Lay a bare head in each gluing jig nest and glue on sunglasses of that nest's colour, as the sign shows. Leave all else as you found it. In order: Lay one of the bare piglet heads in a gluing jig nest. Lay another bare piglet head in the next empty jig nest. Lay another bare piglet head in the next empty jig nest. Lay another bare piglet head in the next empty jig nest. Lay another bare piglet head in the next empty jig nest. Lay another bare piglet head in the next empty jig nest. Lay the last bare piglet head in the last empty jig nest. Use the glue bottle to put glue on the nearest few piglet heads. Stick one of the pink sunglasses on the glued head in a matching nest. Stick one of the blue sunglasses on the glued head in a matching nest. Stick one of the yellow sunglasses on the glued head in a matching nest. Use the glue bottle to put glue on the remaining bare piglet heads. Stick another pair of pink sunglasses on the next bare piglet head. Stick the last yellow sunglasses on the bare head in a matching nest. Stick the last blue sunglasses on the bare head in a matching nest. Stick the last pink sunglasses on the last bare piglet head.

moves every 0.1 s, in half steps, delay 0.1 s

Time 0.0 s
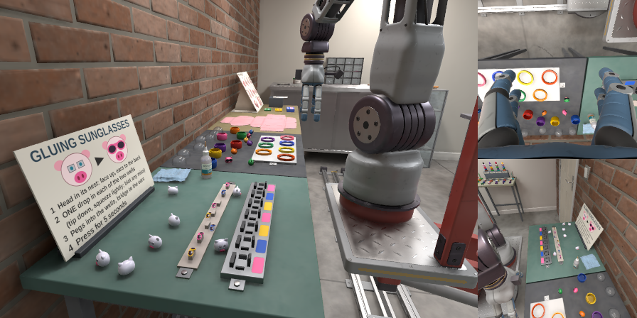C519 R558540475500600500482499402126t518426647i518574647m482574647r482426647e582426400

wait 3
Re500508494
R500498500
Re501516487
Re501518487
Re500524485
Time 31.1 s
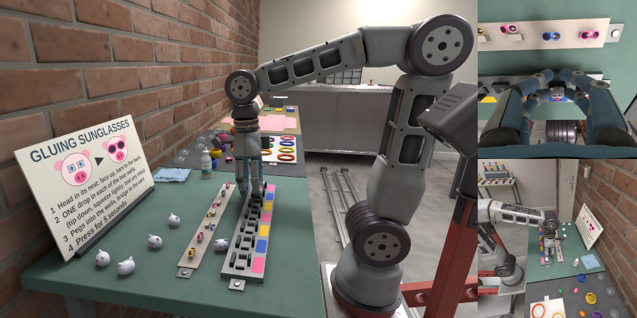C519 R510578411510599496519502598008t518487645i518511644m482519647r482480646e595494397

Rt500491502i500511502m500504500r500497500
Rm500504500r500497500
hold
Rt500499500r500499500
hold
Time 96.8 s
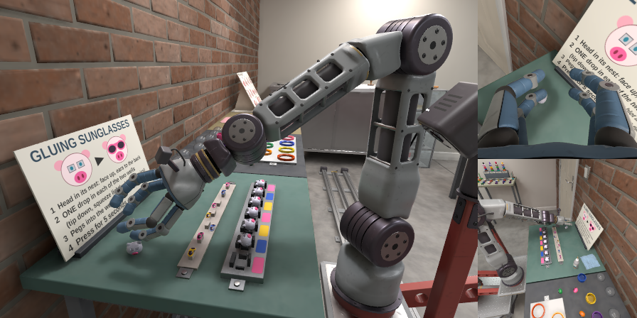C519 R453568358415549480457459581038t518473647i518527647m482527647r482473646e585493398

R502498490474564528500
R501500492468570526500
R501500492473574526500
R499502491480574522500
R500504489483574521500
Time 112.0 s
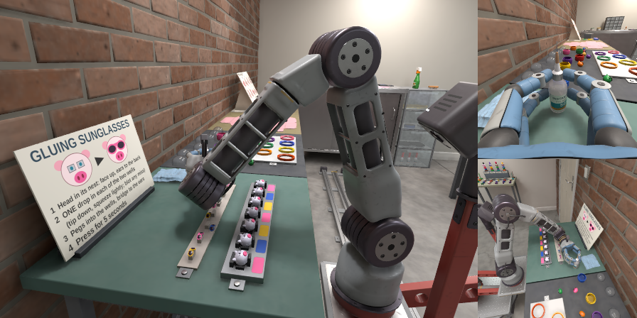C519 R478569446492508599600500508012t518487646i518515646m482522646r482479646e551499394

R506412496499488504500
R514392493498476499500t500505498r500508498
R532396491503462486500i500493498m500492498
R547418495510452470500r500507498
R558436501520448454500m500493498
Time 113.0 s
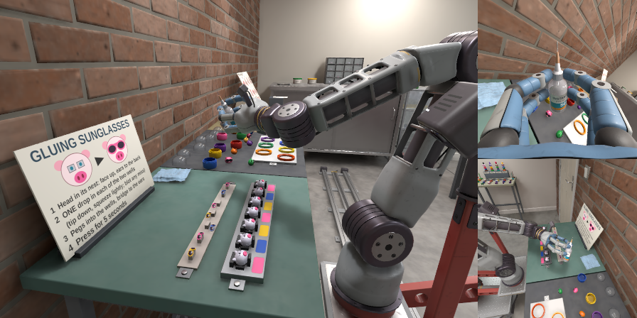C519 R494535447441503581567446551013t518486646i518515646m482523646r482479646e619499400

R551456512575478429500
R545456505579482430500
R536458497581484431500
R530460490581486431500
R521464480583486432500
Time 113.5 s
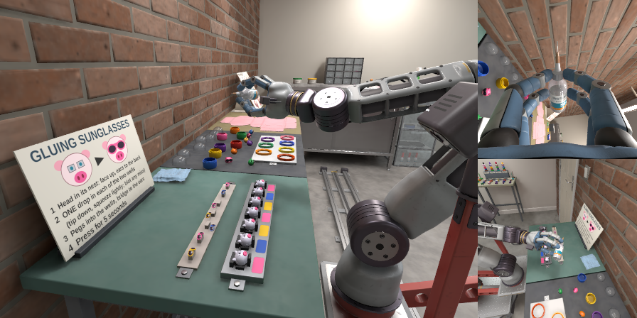C519 R506523448423495564505400497013t518486646i518515646m482523646r482478646e643511383

R515472474578484434500
R515500474555480438500
R520526471532476442500
R516546470524474439500
R504552467529470436500
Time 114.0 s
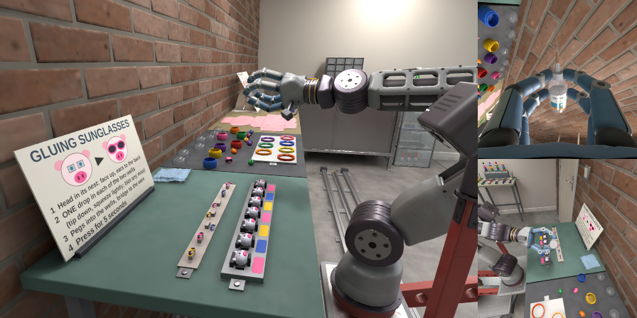C519 R511522441413510549462425446013t518486646i518515646m482523646r482478646e647519364

R492552465541464434500
R483550461549456436500
R478560459548450437500
R475576460544448438500
R477594465534450442500
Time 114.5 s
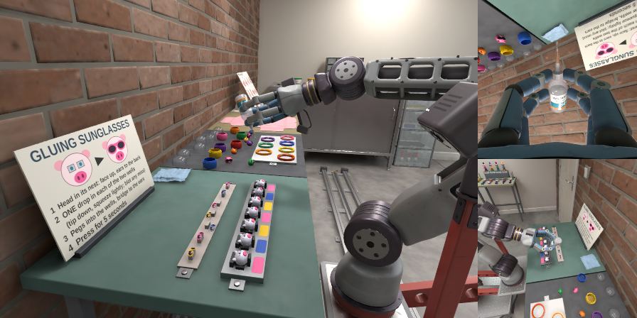C519 R508538431414543528460477411013t518486646i518515646m482523646r482479646e642517362

R481604473521458448500
R487590484508472462500
R492564493501486477500
R494536498496496488500
R496520500
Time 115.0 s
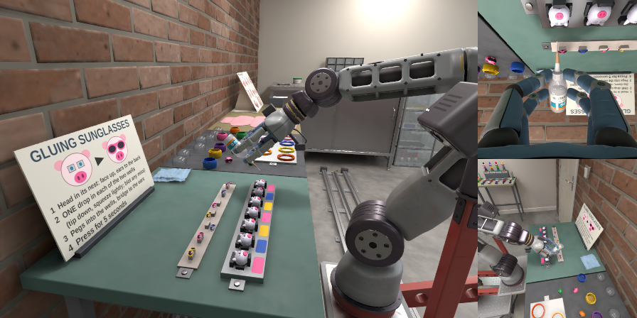C519 R505559426428568513482500402013t518486646i518515646m482523646r482479646e634509373

R499508502499500497500
hold
R500500500
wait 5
R499510502
R501520503499500502500
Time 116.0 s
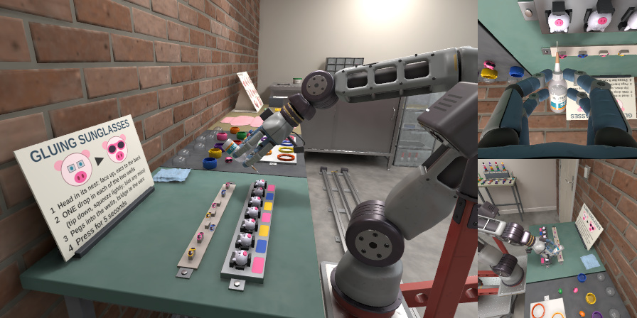C519 R505561426429569513482499402013t518486646i518515646m482523646r482479646e632507374

R501518503
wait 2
R500500500
hold
Rt500507497i500489496m500488496r500512496
Rt500509497i500487495m500486496r500514495
hold
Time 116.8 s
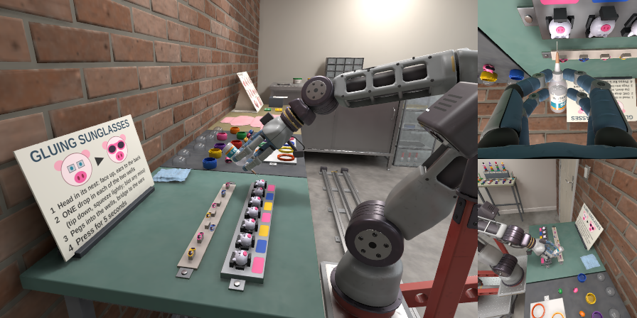C519 R505564426429569512482499402013t518487646i518515646m482522646r482479646e632507373

Rr500514495
Rm500486495
Rt500508496
hold
hold
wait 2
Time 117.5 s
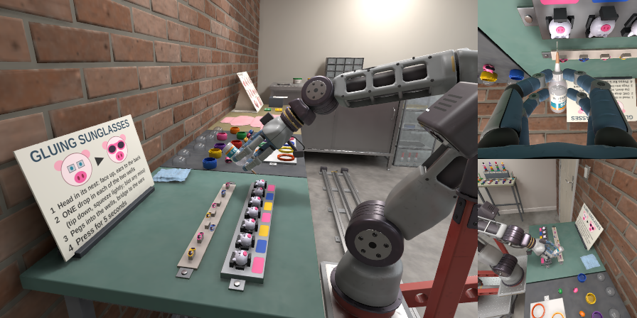C519 R505564426429569512482499402012t518487646i518515646m482522646r482479646e632507373

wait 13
R497500492500498500500t500507498i500489496m500488496r500512496
R495500485t500506498i500490496m500490496r500511496
R496500488t500505498i500491497m500490497r500510497
Rt500505498i500492497m500491497r500509497
hold
Ri500493498m500492498
Rt500505498r500509497
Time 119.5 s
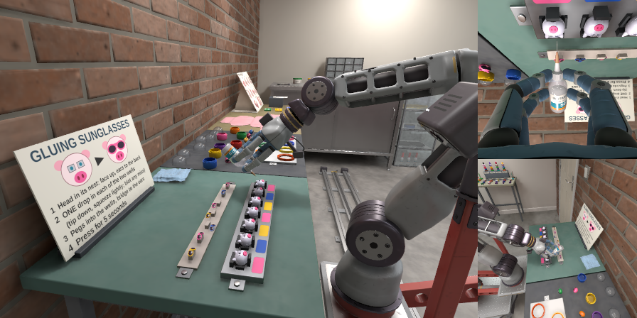C519 R504564424428569512483499402013t518486646i518515646m482522646r482479646e633507375

R501500498
Rt500504499r500508498
hold
hold
Rt500508497i500489496m500488496r500512496
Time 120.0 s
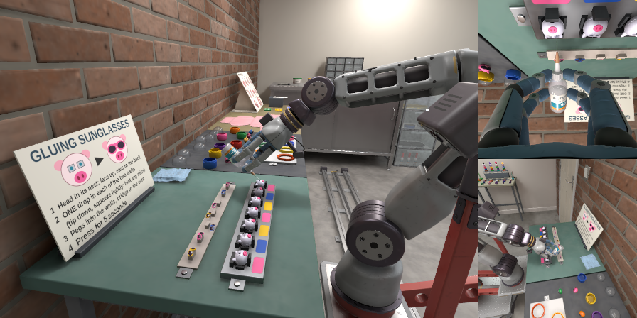C519 R504564424428569512483499402013t518486646i518515647m482523646r482479646e633507375

Rt500509496i500487495m500486496r500514495
hold
Rr500514495
hold
hold
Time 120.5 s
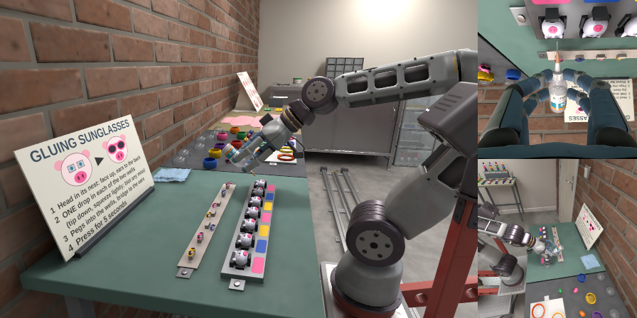C519 R504564424428569512483499402012t518487646i518515646m482522646r482479646e633507375

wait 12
R498498484t500506498i500489496m500488496r500512496
R495498468t500505498i500490496m500489497r500511497
R494498455501500498500i500491496m500490497r500510497
R491498451t500505498i500492497m500491497r500509497
R493496463t500505498
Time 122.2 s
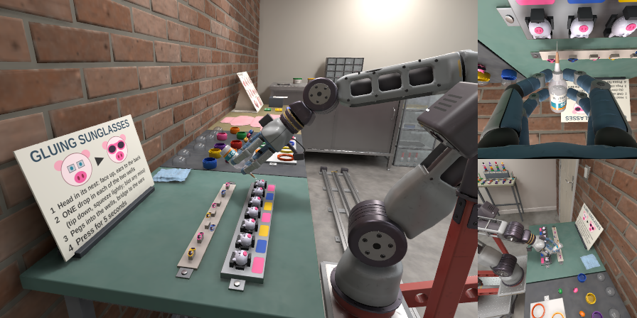C519 R504564420429569512483499402013t518487646i518515646m482522646r482479646e637508381

R495498479r500509497
Ri500493498m500492498
R499500497t500504499r500508498
hold
hold
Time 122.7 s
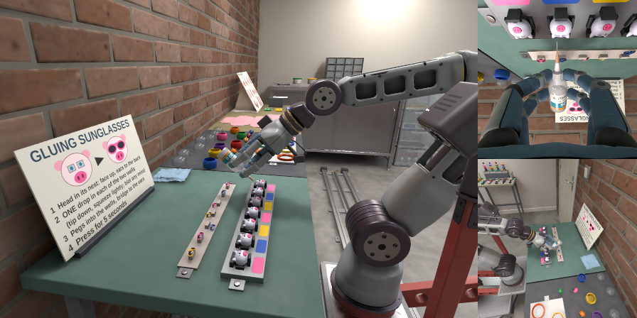C519 R503563414429570512483499402013t518486646i518515646m482523646r482479646e639508388

Rt500506498i500491497m500490497r500510497
Rt500508497i500488495m500487496r500514495
Ri500487495m500486496
Rt500508497r500514495
Rt500508496
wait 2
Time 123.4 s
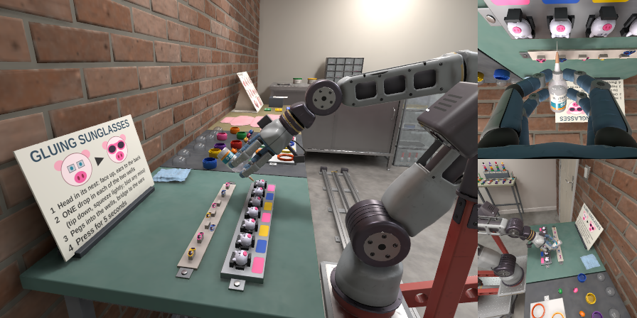C519 R503563414429570512483499402012t518487646i518515646m482522646r482479646e639508388

hold
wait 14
R499502491t500506498i500489496m500488496r500512496
R497504486499502502500t500505498i500490496m500489496r500511496
R496502488t500505499i500491497m500490497r500510497
Rt500505499i500492497m500491497r500509497
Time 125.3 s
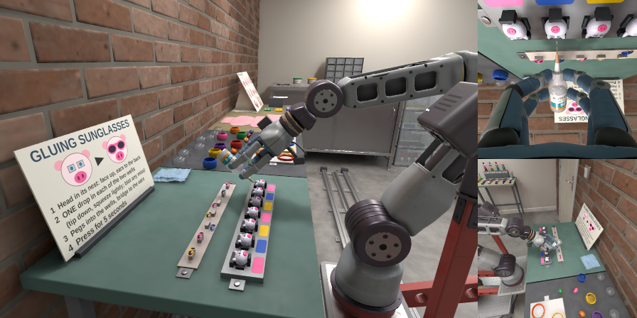C519 R503564412429569512482499402013t518486646i518515646m482522646r482479646e640508390

R501500498i500493497
Rt500505498m500492497
Rm500492498
Rt500504498i500493498r500508498
R502498501500498500500m500492498
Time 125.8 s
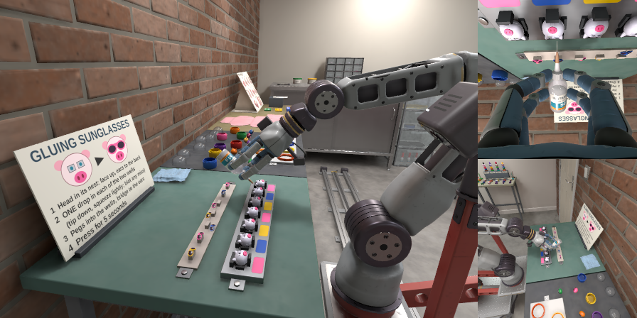C519 R502564411429569512482499402013t518486647i518515646m482522646r482479646e640509391

hold
hold
hold
Rt500507498i500489496m500488497r500513496
Rt500509497i500487495m500486496r500515495
hold
Rm500486495
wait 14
R496500483t500507497i500489495m500488496r500513495
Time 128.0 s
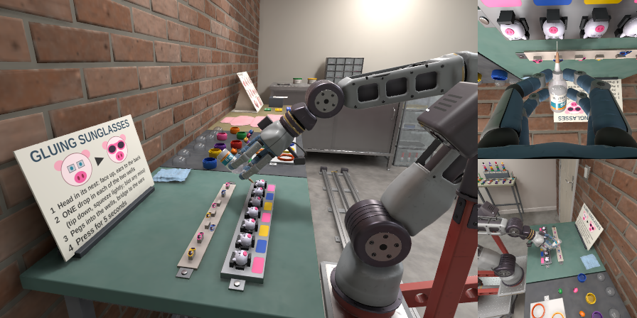C519 R503564412429569512483499402012t518487646i518515646m482522646r482479646e640509391

R494500465t500506498i500490496m500489497r500511496
R491500451t500505498i500491497m500490497r500510497
R490500449498500499500i500492497m500491497
R492500460t500504498r500509497
R496500477m500492497
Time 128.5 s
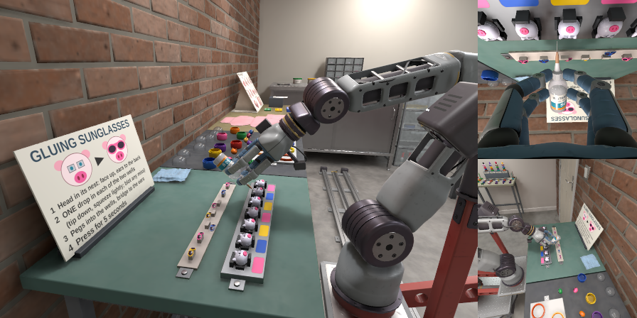C519 R501564403429569512483499402013t518487647i518515646m482522646r482479646e639508402

Ri500493497r500508497
Ri500493498m500492498
hold
Ri500494498m500493498
Ri500493498r500508498
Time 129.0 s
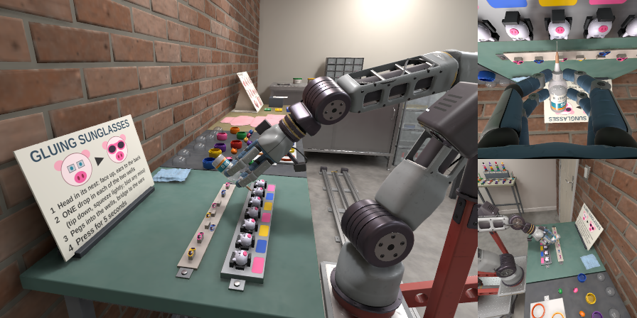C519 R501564400429570511483498402013t518486646i518515646m482523646r482479646e638507405

hold
R498500499502500501500
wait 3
Rt500507498i500489496m500488497r500512496
Rt500509497i500487495m500486496r500514495
hold
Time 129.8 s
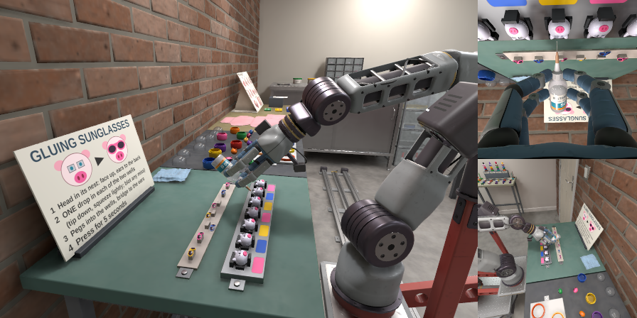C519 R501564400429569512483499402013t518486646i518515646m482522646r482479646e638507406

Rr500514495
Ri500486494
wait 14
R498500493t500507497i500489496m500488496r500512496
R497500486t500506498i500490497m500489497r500511497
R496500488t500505498i500491497m500490497r500510497
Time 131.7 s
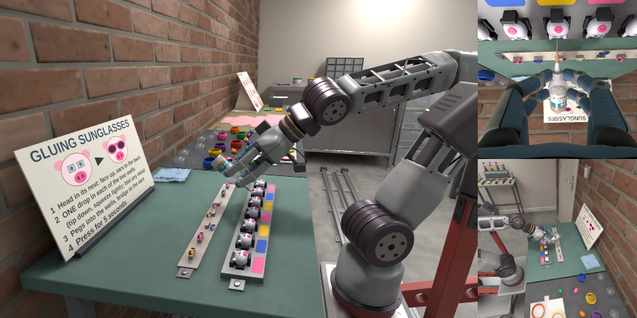C519 R500564399429569512483499402012t518487646i518515646m482522646r482479646e638507406

Ri500492497m500491497r500509497
Rt500505498m500492498
Rr500508498
hold
Rt500508497i500488495m500487496r500512496
Rt500509496i500487494m500486495r500514495
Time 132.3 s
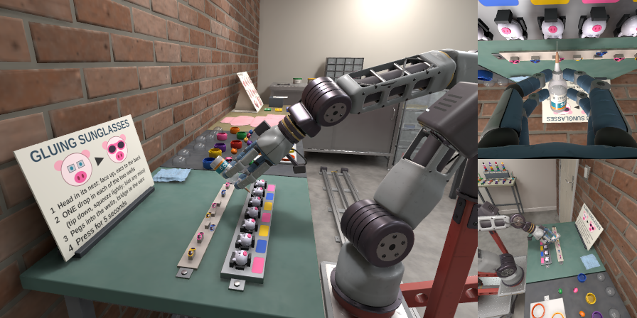C519 R500564398429569512483499402013t518486647i518515647m482522646r482479646e637507408

hold
Ri500487495
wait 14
R500496500t500507497i500489496m500489496r500513496
R497490501504500500500t500506498i500490497m500490497r500511497
R485476505523488492500t500505498i500491497m500491497r500510497
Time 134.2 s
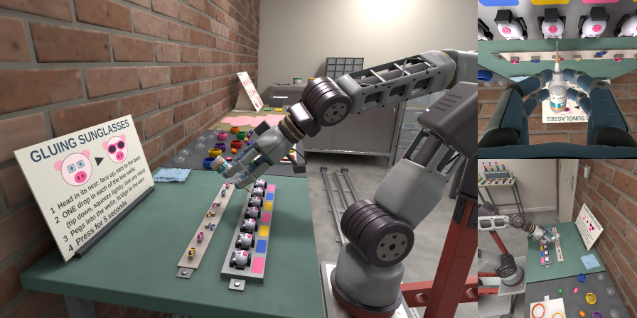C519 R500564398429569512483499402012t518487646i518515646m482522646r482479646e637507408

R469466507545476483500i500492497m500491498r500509497
R456470513567466473500m500492498
R448480518580460465500i500493497
R447494524585460458500r500508498
R452502528584464456500t500505499m500492498
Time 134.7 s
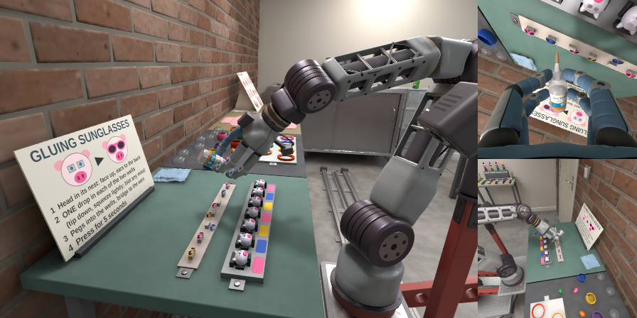C519 R492558401437572527508541409013t518486646i518515646m482523646r482479646e623500409

R456512534582468451500t500504499i500493498
R460518542579472447500
R465522551576478444500
R473522558574484443500
R476522566571488440500
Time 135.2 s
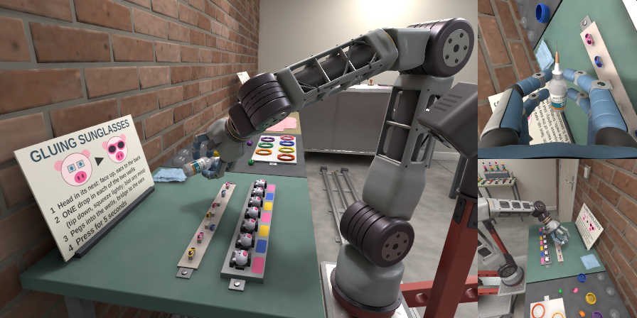C519 R482560412455564562555575463013t518486647i518515646m482523646r482479646e597494402

R480520572570492437500
R484518578567496434500
R489514582564500431500
R494508586562504430500
R495506584557506432500
